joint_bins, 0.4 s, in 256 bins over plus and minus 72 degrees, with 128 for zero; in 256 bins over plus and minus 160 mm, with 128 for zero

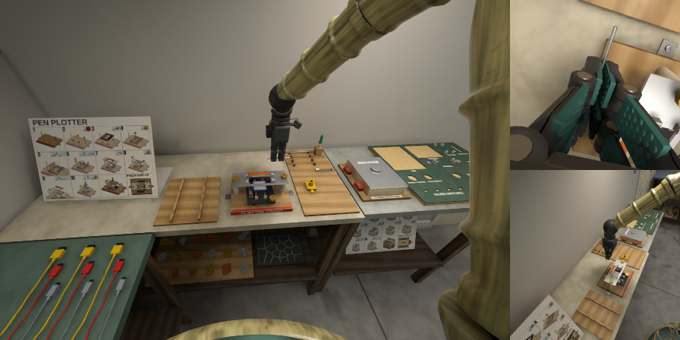R joints 144 6 17 100 -21 -48 113, 759 -124 111, 1 0 -100, -100 -3 -1, 2. Torso joints 530. Base. Head -3 39. Camera 136 -4 550, 78 -4 -63, -5 -100 0

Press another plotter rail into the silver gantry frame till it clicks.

137 121 135 142 133 133 138 0 128 128 128 128 128 128
